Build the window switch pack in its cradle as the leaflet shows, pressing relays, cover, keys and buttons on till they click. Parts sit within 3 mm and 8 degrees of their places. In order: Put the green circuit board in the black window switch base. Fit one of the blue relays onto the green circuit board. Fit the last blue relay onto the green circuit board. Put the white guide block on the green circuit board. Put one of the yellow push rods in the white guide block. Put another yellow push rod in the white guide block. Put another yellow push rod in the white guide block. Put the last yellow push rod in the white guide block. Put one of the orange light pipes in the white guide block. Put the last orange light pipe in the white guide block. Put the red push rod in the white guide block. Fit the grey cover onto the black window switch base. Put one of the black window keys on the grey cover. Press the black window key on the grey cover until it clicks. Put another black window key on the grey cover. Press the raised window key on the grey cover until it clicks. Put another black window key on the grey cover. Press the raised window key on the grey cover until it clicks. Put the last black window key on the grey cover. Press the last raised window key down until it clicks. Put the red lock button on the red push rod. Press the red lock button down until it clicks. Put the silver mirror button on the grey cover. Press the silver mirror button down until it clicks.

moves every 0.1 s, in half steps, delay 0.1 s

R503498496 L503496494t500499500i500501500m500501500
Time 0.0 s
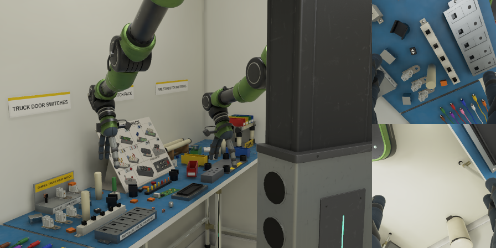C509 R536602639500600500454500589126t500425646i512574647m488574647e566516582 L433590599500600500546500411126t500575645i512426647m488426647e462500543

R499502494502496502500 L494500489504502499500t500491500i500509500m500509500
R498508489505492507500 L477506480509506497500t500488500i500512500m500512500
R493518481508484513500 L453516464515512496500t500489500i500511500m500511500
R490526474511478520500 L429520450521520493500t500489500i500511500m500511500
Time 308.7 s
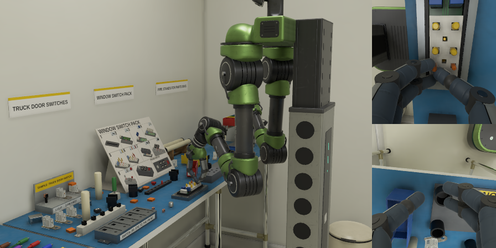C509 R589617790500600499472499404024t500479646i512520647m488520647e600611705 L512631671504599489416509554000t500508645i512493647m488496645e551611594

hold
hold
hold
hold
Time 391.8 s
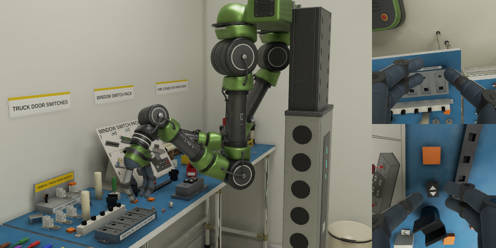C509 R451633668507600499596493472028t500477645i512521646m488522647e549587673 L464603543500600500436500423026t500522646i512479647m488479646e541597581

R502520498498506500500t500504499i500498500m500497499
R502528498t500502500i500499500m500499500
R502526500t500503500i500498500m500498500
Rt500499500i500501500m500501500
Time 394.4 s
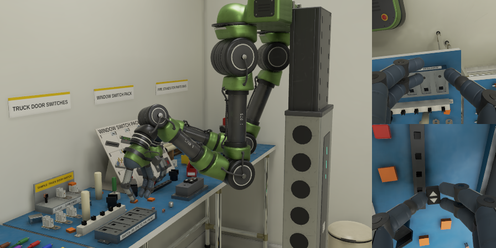C509 R468628668513599494592486464014t500484645i512515646m488514646e561592674 L464603543500600500436500423026t500522646i512479647m488479646e541597581

R621466502495512483500
R615482503495512483500
R603498503494512485500
R577514503496508489500
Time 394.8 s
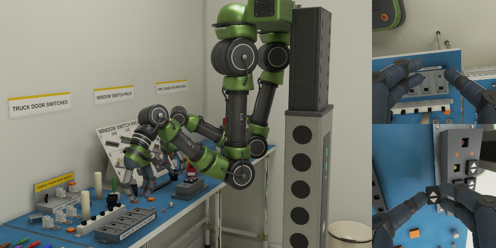C509 R492621668523597488587474457014t500484645i512515646m488514646e573596675 L464603543500600500436500423026t500522646i512479647m488479646e541597580

R546524502
R522520500
hold
hold
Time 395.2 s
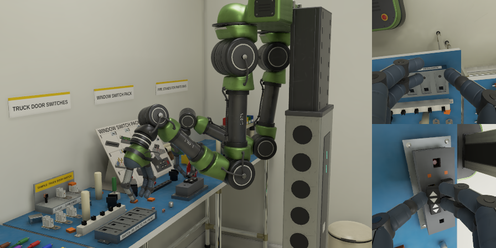C509 R502624668527595486584470455014t500484645i512515646m488514646e582597676 L464603543500600500436500423026t500522646i512479647m488479646e541597580

R502500500
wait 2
R502502500498498500500
R502506500
R502508500
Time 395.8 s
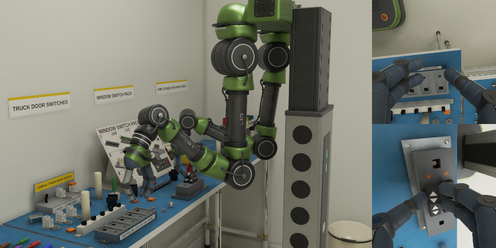C509 R502624668527595486584469455014t500484645i512515646m488514646e582597676 L464603543500600500436500423026t500522646i512479647m488479646e541597580

R504508501
R504506501
R502506500
hold
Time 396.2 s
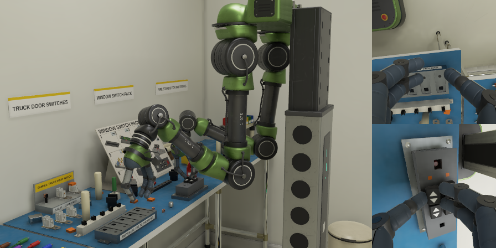C509 R502626668527595485584469456014t500484645i512515646m488514646e583597676 L464603543500600500436500423026t500522646i512479647m488479646e541597580

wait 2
R504502501t500504499i500494498
R504500501t500503499i500495498m500495498
Rt500501500i500498500m500498500
Rt500499500i500501500m500501500
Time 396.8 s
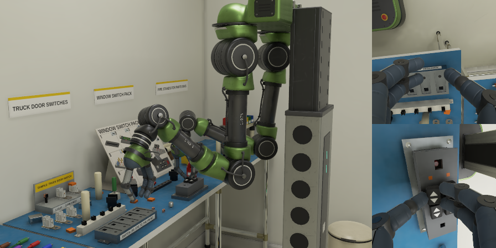C509 R502626668527595485584469456014t500484644i512515646m488514646e583597676 L464603543500600500436500423026t500522646i512479647m488479646e541597580

R502500500t500498500i500503500m500502500
Rt500497500i500504500m500504500
Rt500497500i500505500m500505500
hold
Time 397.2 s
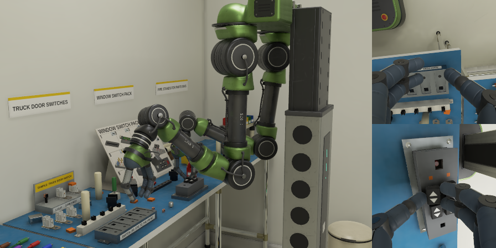C509 R502626668527595485584469456017t500482645i512516646m488515646e582597676 L464603543500600500436500423026t500522646i512479647m488479646e541597580

Rt500499500i500504501m500504501
R504494501i500504501m500504501
R504476499
R509456497500500502500m500504501
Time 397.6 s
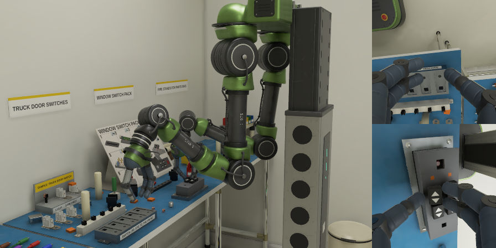C509 R502626668527595485584469456023t500479645i512520646m488519646e582597676 L464603543500600500436500423026t500522646i512479647m488479646e541597580

R524460490503500507500t500499500i500501500m500502500
R538478482507500509500t500498501
R535494484
hold
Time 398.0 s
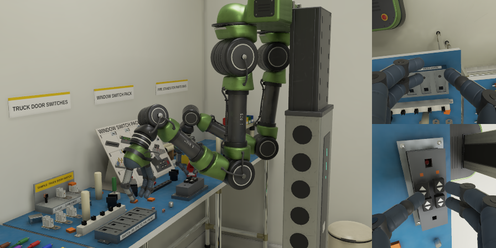C509 R505620666524596487585472455026t500479645i512522647m488522647e585597676 L464603543500600500436500423026t500522646i512479647m488479646e541597580

Rt500499500
hold
hold
R502498500
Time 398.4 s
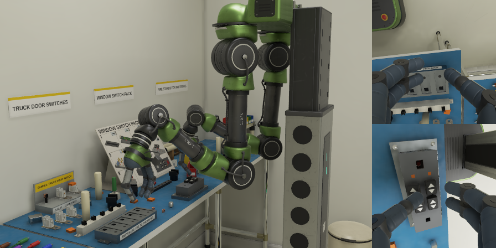C509 R508620665523597488585474455028t500477645i512522646m488522647e587597677 L464603543500600500436500423026t500522646i512479647m488479646e541597580

hold
R502502500
R502512500
R502520500
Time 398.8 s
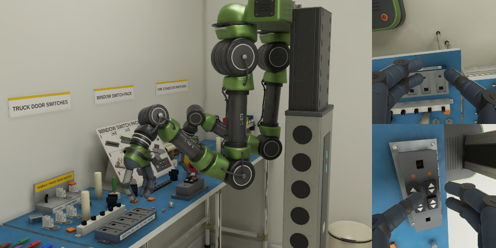C509 R508620665523597488585474455028t500477645i512522646m488522647e587597677 L464603543500600500436500423026t500522646i512479647m488479646e541597580

R502524498
R502524498
R504526499
R504524501500500500500t500495502
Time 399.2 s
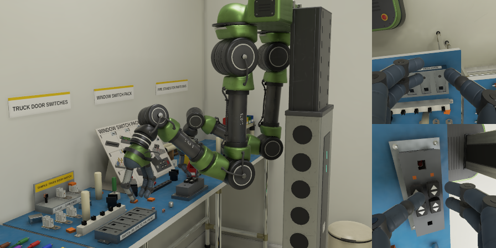C509 R507623665523597488585474455025t500481644i512522646m488522647e588597677 L464603543500600500436500423026t500522646i512479647m488479646e541597580

R504518501t500493503
Rt500491504
Rt500488504
Rt500487505
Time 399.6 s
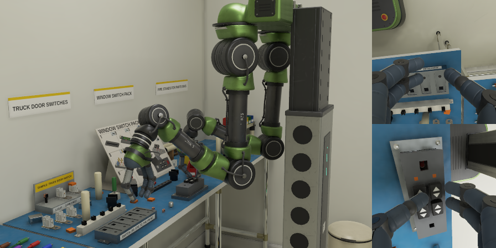C509 R507624665522597488586476455021t500484643i512522646m488522647e589597677 L464603543500600500436500423026t500522646i512479647m488479646e541597581

Rt500485505
Rt500484505
Rt500482505
R506504503t500481506 L501492504
R507482509500500500500t500480506 L500478512
R510472524500502500500t500479505i500501500m500501500 L500476526
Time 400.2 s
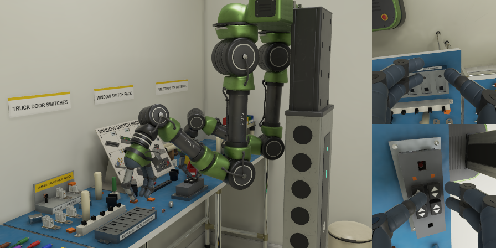C509 R508623665522597488586475455025t500481645i512522646m488522647e589597677 L464603543500600500436500423026t500522646i512479647m488479646e541597580

R516476539502506500500t500483502 L500484547
R523486555502514500500t500500499 L501498565500506500500
R531494566506526503500t500510498 L503508578500516498500
R541498582506536503500t500513497 L503516592500522498500
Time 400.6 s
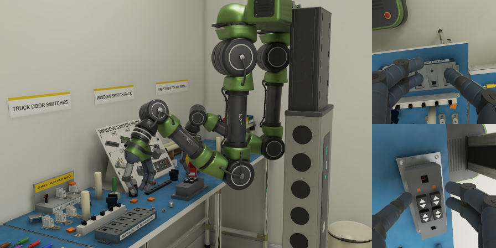C509 R510620673521597488583476450042t500464648i512523647m488523647e591598677 L463601551500600500434500425026t500522646i512479647m488479646e541598580

R548502599508540503500 L501522606500524498500
R552504612508542503500 L501526618500522498500
R553506618510542504500 L500528622502522498500
R557506619510542502500t500501500 L502528622502520498500
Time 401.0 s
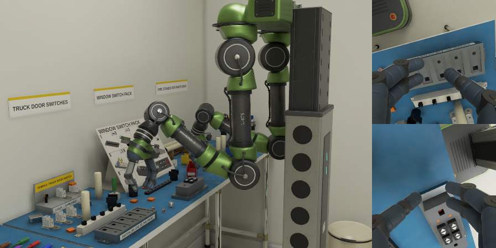C509 R518620690515598487568480430031t500475645i512523647m488523647e599597677 L464605571502600499424501435026t500522646i512479647m488479646e547597580

R559506619510540502500 L500528622502520498500
R564506616510540502500 L500528622502520500500
R568506613510542504500 L500528622502522500500
R575506608510542504500 L502528622502522498500
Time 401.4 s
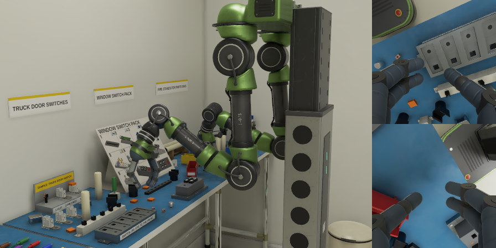C509 R527621709511599488551484416030t500476645i512523647m488523647e604596672 L463609590502600499417501444026t500522646i512479647m488479646e547597577

R584506603510542504500 L500526624502520498500
R589506596510542502500 L500526624502520498500
R596506591510542502500 L500526622502520498500
R599506586510542502500 L500528622502520498500
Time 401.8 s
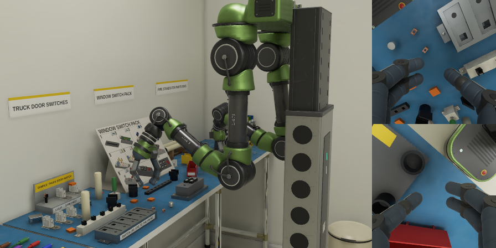C509 R543622730506599491524490404030t500476645i512523647m488523647e605596666 L463615615503600499410502456026t500522646i512479647m488479646e541597578

R604506582510542502500 L500528622502520498500
R604506580510542502500 L500528622500520498500
R604506578508542501500 L500526622500522498500
R593506572508540501500 L500526622502522498500
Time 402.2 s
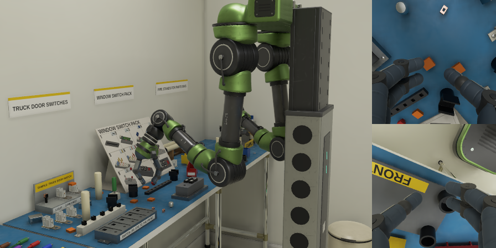C509 R559624743503600494502494400030t500476645i512523647m488523647e602595661 L463620634504600499406503466026t500522646i512479647m488479646e534597585

R579506560510540502500 L500526622502520498500
R563506547508534501500 L500526620502520498500
R552506539506524501500 L500526620502520498500
R543510534504512501500 L500526620502522498500
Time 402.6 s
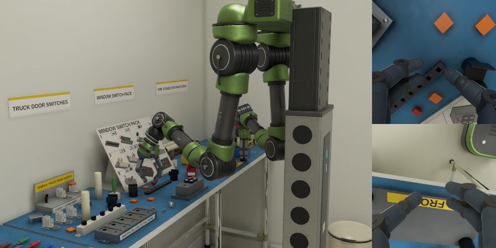C509 R575625756500600499476499403030t500476645i512523647m488523647e597596661 L463625659505600498402504481026t500522646i512479647m488479646e527595596

R536518526 L500526622502520498500
R525516518 L499526617502520498500
R515510509 L500526611502520498500
L500522595502516500500
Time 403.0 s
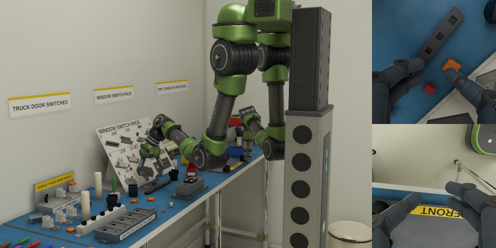C509 R581628760499600500472500404030t500476645i512523647m488523647e595596663 L463630681506600497400506493026t500522646i512479647m488479646e521591609

L500514573502512500500
L501508545502508500500
L501502520
hold
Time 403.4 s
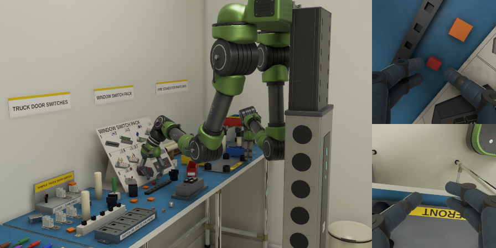C509 R581628761500600500473500404030t500476645i512523647m488523647e595596663 L463633694506600497400506501026t500522646i512479647m488479646e518586619

hold
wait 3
R499500496
hold
hold
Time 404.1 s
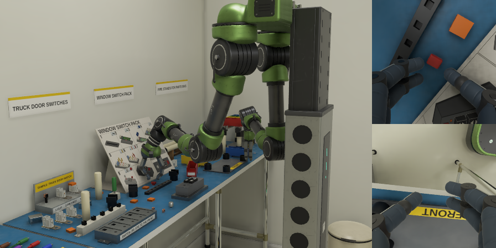C509 R581628761500600500473500404030t500476645i512523647m488523647e595596663 L463633694506600497400506501026t500522646i512479647m488479646e518586620

hold
L500508498500504500500
L500518498500508500500
L503526496500508500500
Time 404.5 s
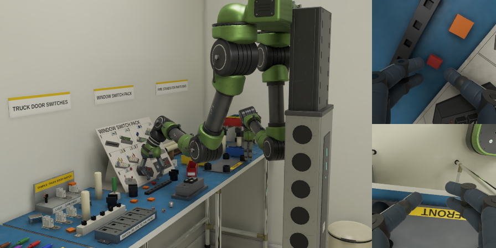C509 R581628760500600500473500404030t500476645i512523647m488523647e595596662 L463634694506600497400506502026t500522646i512479647m488479646e518586620

L503528496
L501520496
L500510498
hold
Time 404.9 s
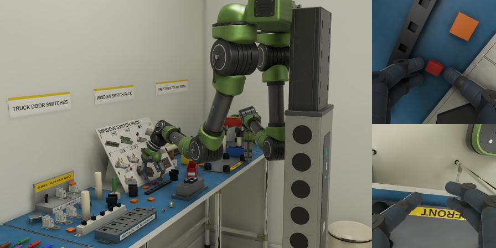C509 R581628760500600500473500404030t500476645i512523647m488523647e595596662 L463638694506600497400506505026t500522645i512479647m488479646e518586619

hold
Lt500496500i500504500m500504500
Lt500495500i500505500
Li500505500m500505500
Lt500495500i500505500m500505500
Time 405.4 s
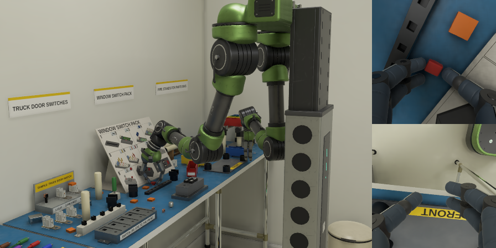C509 R581628760500600500473500404030t500476645i512523647m488523647e595596662 L463638694506600497400506505019t500518645i512482647m488482646e518586619

Lt500495500i500505500m500505500
Lt500501500i500501500m500505500
Lt500501500m500505500
Li500500499m500505500
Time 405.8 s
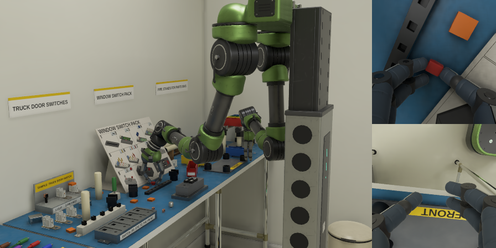C509 R581628760500600500473500404030t500476645i512523647m488523647e595596662 L463638694506600497400506505014t500516646i512483647m488487647e518586619

Lm500505500
Lm500505500
Lm500505500
Lt500497499i500503499m500501499
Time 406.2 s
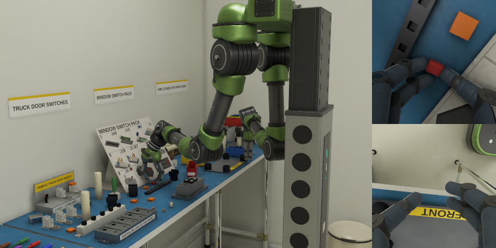C509 R581628760500600500473500404030t500476645i512523647m488523647e595596662 L463638694506600497400506505012t500517646i512483647m488493647e518586619

Lt500494498i500505498m500502498
Lt500492497i500507498m500502498
L503496496
L511484494m500502499
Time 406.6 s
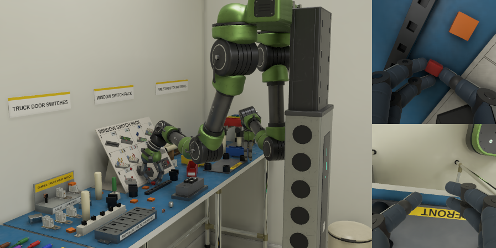C509 R581628760500600500473500404030t500476645i512523647m488523647e595596662 L463639694506600497400506505008t500515645i512483646m488495645e518586619

L522472490t500495499i500508498
L539466484t500496499
L557468477500502500500
L576468470500504500500
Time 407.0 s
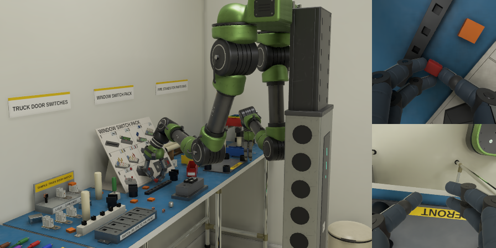C509 R581628760500600500473500404030t500476645i512523647m488523647e595596662 L467634692506600497400506505007t500514645i512483647m488497644e520588617

L596468461
L609466457500504498500
L615466454500506498500
L613468454
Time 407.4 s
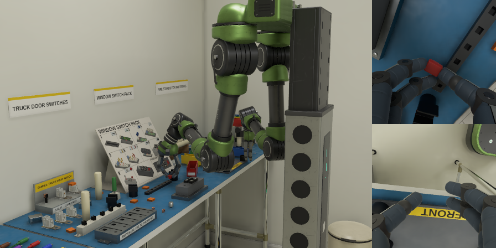C509 R581628760500600500473500404030t500476645i512523647m488523647e595596662 L484628686506600498400506508007t500514645i512483647m488497644e528592609

L611470456498506500500
L598476462
L582484469498504498500
L559498475
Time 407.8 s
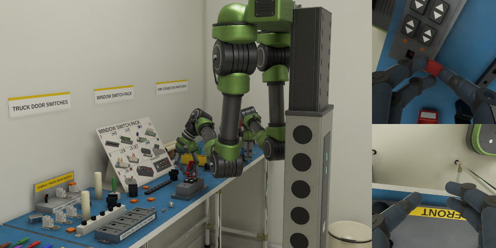C509 R581628760500600500473500404030t500476645i512523647m488523647e595596663 L503624678505600497401505511007t500514645i512483647m488497644e535595599

L541508483
L522510490
Lt500495498i500509497
hold
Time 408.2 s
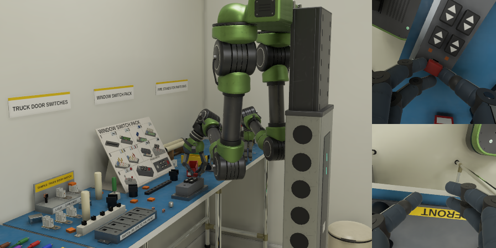C509 R581628760500600500473500404030t500476645i512523647m488523647e595596663 L510624676506600497401506512007t500514645i512483647m488497644e537596595

hold
L500502500500494500500
L500504502500488500500
L500504500500488500500
hold
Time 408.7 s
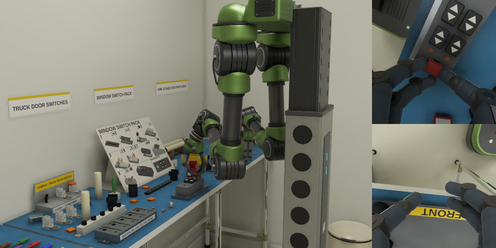C509 R581628760500600500473500404030t500476645i512523647m488523647e595596663 L510625676506600497401507509007t500514645i512483647m488497644e537596596

L500502498
L500504498
L500506498
L500506498
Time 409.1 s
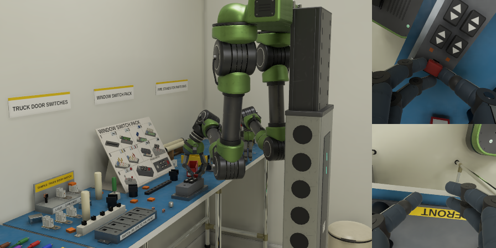C509 R581628760500600500473500404030t500476645i512523647m488523647e595596663 L510626676507600497400507506007t500514645i512483647m488497644e537596596

hold
hold
Lt500497499i500507497
Lt500499500i500503499
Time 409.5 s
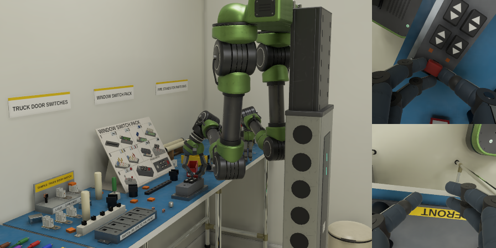C509 R581628760500600500473500404030t500476645i512523647m488523647e595596663 L510627676507600497400507506007t500513644i512483647m488497644e537596596

Lt500501500i500499500m500499500
Lt500502500i500498500m500497500
Lt500504500i500497500m500496500
Lt500505500i500496499m500495500
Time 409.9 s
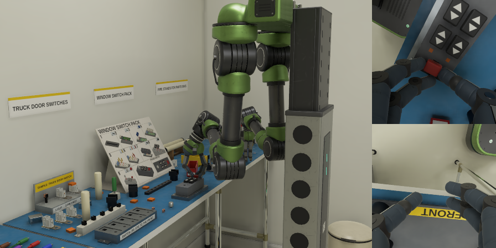C509 R581628760500600500473500404030t500476645i512523647m488523647e595596663 L510627676507600497400507506009t500514644i512481647m488496644e537596596

Lt500509501i500495500m500487502
Lt500510502i500498500m500487502
Lt500511502i500501500m500489502
Lt500510502m500494501
